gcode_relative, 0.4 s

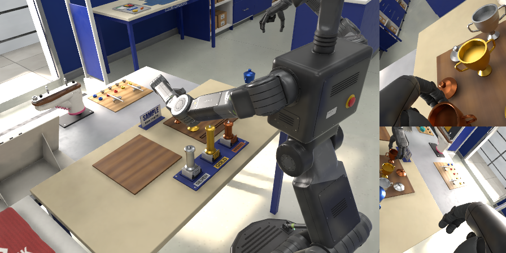R 520 -398 376, 1 0 -100, 71 71 0, 69, tips 15 5 124, 23 89 126, 7 88 126, -10 40 66, -21 39 60. L 625 141 76, 0 0 -100, -48 88 0, 47, tips 15 -16 124, 24 -78 125, 6 -78 125, -10 -40 59, -21 -40 54. Base. Camera -517 865 926, 67 -47 -58, -60 -80 -6

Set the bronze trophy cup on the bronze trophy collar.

T1 G91 G1 X0.0 Y0.0 Z0.0 A0.0 B0.0 C0.0 S69.2
T2 G91 G1 X-7.7 Y-2.0 Z25.2 A0.0 B0.1 C0.3 S32.3
T2 M100 (ring) -0.4 -1.3 -2.3
T2 M100 (little) -0.4 -0.9 -1.2
